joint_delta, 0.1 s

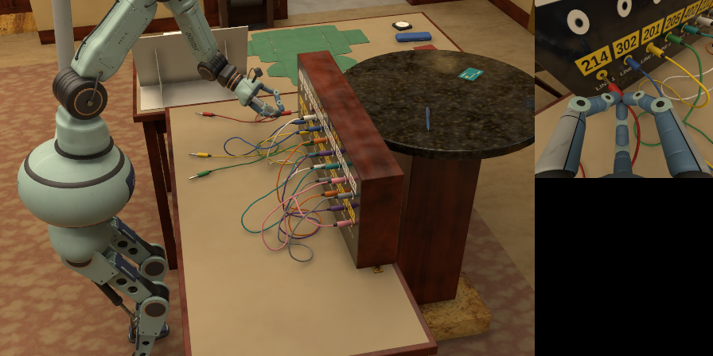R joints -25 34 119 -108 55 -77, 540 61 105, 72 -49 -50, -70 -50 -51, 5, tips 0 -14 146, 8 2 144, -9 1 145. Torso joints 278. Base. Camera 234 -1628 1085, 12 80 -58, 98 -18 -4

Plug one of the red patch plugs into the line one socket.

R506507479503493485496t500501499i485497491m515496492 B500500500
